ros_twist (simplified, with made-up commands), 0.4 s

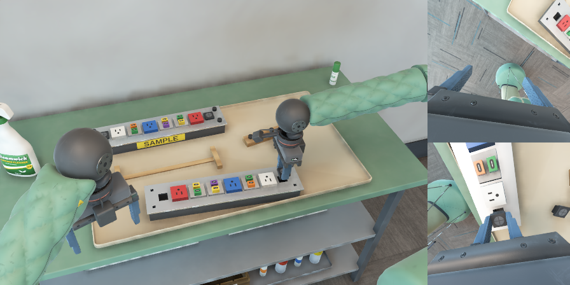R 620 -193 87, 0 0 -100, 93 -38 0, 31. L 544 345 313, 0 0 -100, 0 -100 0, 110. Camera 52 432 1004, 59 -40 -70, -55 -83 1

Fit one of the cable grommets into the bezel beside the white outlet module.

right_twist: {linear: {x: 0.000, y: 0.001, z: -0.004}, angular: {x: 0.00, y: 0.00, z: 0.00}}
right_gripper: {position: 0.018}
left_twist: {linear: {x: 0.000, y: 0.000, z: 0.000}, angular: {x: 0.00, y: 0.00, z: 0.00}}
left_gripper: {position: 0.110}
